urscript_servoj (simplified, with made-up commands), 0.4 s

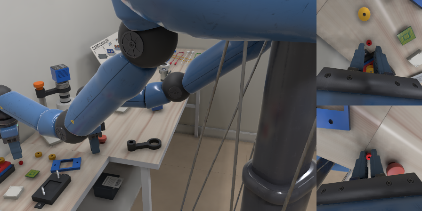R joints -45 45 42 0 -87 144, 503 207 15, -1 0 -100, 99 -16 -1, 12. L joints 26 37 63 0 -101 55, 593 461 53, 0 0 -100, -99 16 0, 24. Torso joints 706. Base. Camera -370 503 646, 74 -50 -45, -57 -82 -2
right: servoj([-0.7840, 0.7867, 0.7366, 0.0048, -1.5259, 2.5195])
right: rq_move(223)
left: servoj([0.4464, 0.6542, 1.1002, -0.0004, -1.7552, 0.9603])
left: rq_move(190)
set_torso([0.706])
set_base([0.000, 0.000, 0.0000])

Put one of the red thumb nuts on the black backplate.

right: servoj([-0.7839, 0.7711, 0.8276, 0.0048, -1.6014, 2.5197])
right: rq_move(254)
left: servoj([0.4425, 0.6521, 1.0335, -0.0004, -1.6862, 0.9642])
set_base([0.000, 0.000, 0.0001])
